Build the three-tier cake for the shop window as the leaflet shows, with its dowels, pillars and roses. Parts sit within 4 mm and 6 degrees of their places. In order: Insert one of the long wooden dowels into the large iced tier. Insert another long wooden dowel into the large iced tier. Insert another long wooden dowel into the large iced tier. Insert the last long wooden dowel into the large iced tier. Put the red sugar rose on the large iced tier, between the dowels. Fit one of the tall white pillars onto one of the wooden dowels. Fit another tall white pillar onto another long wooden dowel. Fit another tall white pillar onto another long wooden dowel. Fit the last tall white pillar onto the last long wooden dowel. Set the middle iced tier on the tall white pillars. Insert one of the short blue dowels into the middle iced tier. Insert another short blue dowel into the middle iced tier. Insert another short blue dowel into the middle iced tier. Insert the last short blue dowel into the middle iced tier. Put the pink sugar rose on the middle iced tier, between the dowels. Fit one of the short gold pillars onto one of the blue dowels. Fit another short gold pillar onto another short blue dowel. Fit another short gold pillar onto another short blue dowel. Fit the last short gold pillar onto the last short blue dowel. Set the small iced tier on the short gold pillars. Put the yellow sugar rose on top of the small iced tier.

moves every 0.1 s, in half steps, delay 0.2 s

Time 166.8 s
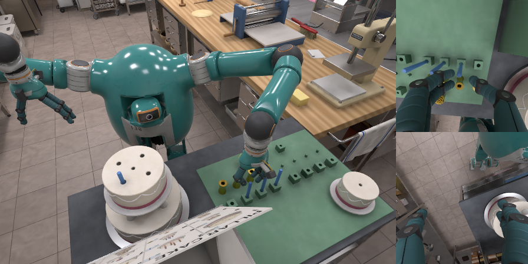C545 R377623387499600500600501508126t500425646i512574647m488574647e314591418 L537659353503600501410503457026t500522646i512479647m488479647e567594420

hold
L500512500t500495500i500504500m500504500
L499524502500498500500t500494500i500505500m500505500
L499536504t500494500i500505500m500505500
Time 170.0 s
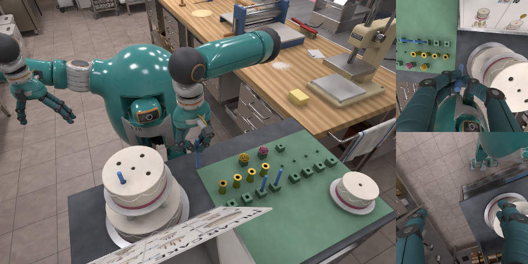C545 R377623388499600500600501508126t500425646i512574647m488574647e314590418 L490612352503600501410503457000t500507646i512491647m488491647e538572404

L420444496
L413466498
L402486498
L396502495
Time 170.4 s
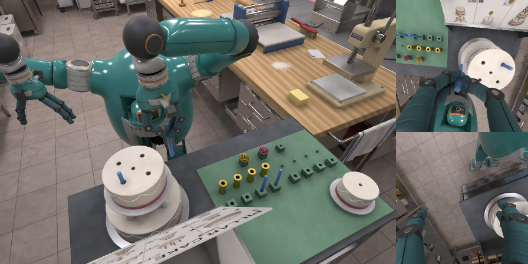C545 R377623387499600500600501508126t500425646i512574647m488574647e314591418 L472600352503600502410503456000t500507646i512491647m488491647e521567399

L394506497e409496485
L396510497
L404516498
L430522498
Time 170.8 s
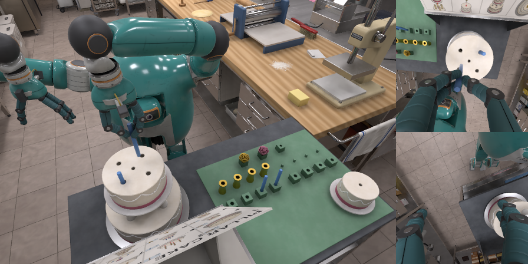C545 R377623387499600500600501508126t500425646i512574647m488574647e314591418 L449601351503600502410504456000t500507646i512491647m488491647e501567395

L460526497
L486518499
hold
hold
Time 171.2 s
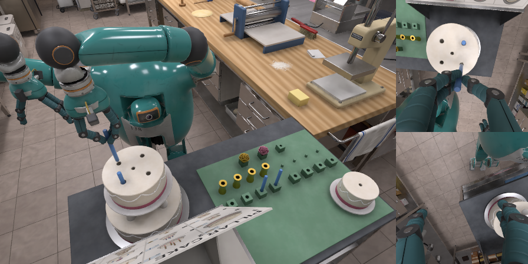C545 R377623388499600500600501508126t500425646i512574647m488574647e314591418 L438605351503600502410504456000t500507646i512491647m488491647e493569394

hold
L501504498502500501500
L501508496504500500500
L501516496504500500500
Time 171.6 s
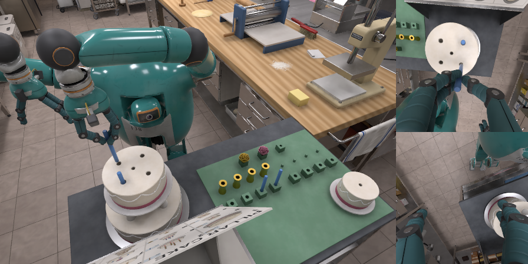C545 R377623388499600500600501508126t500425646i512574647m488574647e314591418 L438606351503600502410503456000t500507646i512491647m488491647e493569394

L501524498
L500536500
L500546500
L500550500
